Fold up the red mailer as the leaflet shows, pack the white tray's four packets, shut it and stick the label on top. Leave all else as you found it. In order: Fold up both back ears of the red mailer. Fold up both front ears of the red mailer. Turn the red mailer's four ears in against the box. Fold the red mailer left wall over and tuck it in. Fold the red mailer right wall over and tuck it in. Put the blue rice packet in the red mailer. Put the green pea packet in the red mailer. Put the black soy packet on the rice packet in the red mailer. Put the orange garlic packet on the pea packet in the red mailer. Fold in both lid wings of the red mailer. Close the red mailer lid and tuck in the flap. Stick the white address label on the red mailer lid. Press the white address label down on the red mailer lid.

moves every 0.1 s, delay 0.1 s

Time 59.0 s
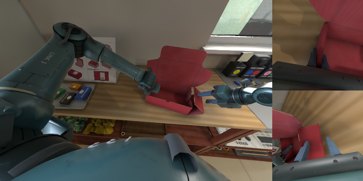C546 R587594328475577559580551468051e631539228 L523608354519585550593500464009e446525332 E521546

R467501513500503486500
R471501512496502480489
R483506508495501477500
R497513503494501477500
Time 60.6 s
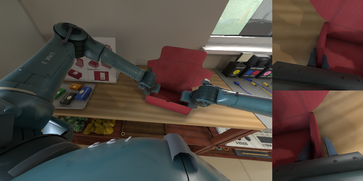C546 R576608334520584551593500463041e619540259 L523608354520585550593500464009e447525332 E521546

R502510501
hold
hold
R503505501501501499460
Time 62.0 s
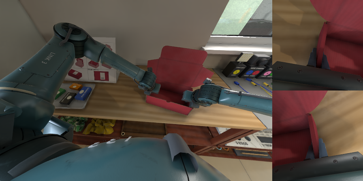C546 R577607333521584550593499462009e620540258 L523608354520584550593500464009e447525332 E521546

hold
hold
R504510501501500497511
R505513501500500494500
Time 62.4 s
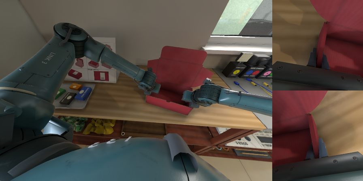C546 R577607333521584550593499462009e620540258 L523608354520585550593500464009e447525332 E521546

R505515500499500491500e492503511
R505518500498500490500e491501513
R504518500498500493500e492506510
R502517501500500497509e498507503 L500505502504500499521
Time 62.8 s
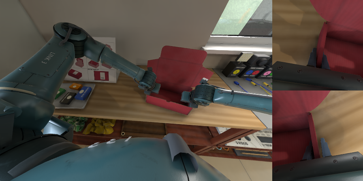C546 R579607333530583548592488463021e617538262 L523608354520585550593500464009e447524332 E521546

R500509502503501505500 L501503503504501499500
R498501503506501510500 L502499504
R500495503506501507500 L501496504502501499500
R501489501 L500490503501501499500
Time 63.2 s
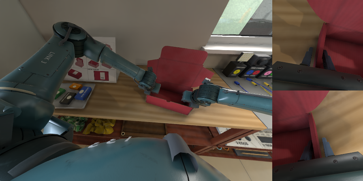C546 R577607333522584549593498463030e619539259 L523607354520584551593500463030e447524331 E521546

R499478497497500502500 L498479497496500501500
R497469492491500504500 L497469492491500504500
R496465490488500505500 L497464489488500505500
R497466490488499505500e499477498 L496465488488500505500
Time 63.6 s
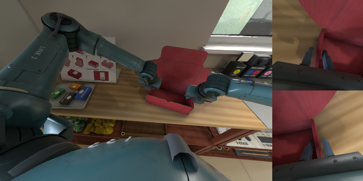C546 R577597331518589543593500462030e620535256 L522597352517588543593500463030e444519330 E521546

R504469495493495503500 L490467484492500503500
R514474500499490502500 L482472479
R518476503502480502500 L474483471
R517476504503470502496 L467495464500500500538
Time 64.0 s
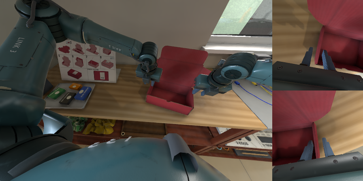C546 R580584329509592537596501473030e622528252 L517584344514593535593500463030e438511327 E521546

R516476503504465502500 L464501461e468494491
R516476503505465503500 L463501462e469494489
R517476502505465503500 L460502465497499502500e468498488
R516477502504464502500 L457503472494499504500e464504487
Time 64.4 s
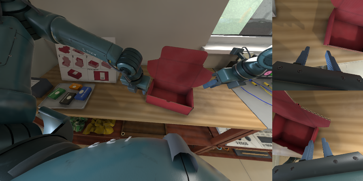C546 R587574330485590541597506523026e627528241 L501583328514593535593500463054e425508323 E521546

R516477502504464502500 L454505488492498504500e455512483
R516478504504465502500 L451507505491496502500e447520476
R515483510504465502500 L449508514493495501500e444525470
R513489517504465502500 L449508518496496500500e448531466
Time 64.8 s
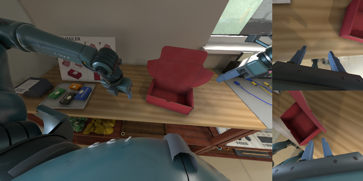C546 R594564332462587532573506568026e628529240 L481585325509596525594499466068e405513315 E521546

R512495523504469502500 L450508519497496501500e454539466
R511498525504475502500 L449508519496495501500e462536464
R507501516502486501500 L449508519495495502500
L450507519494495502500
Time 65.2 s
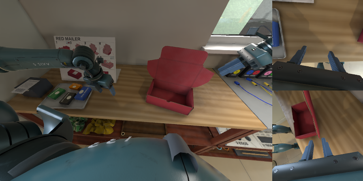C546 R599561340448584517538505592026e620530256 L459589333508598519596498473068e385528299 E521546

L450506518494495503500
L450506518494496503500
L451507518493496503500
L450507518493495502500
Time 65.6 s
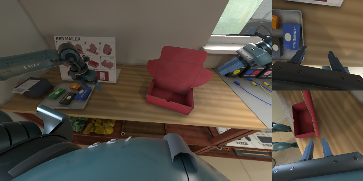C546 R599561341448584517537504593026e618530258 L437591340504599510598499479068e377537288 E521546

L450507519493495502500
L454506517494496502500
L471503511496498502500
hold
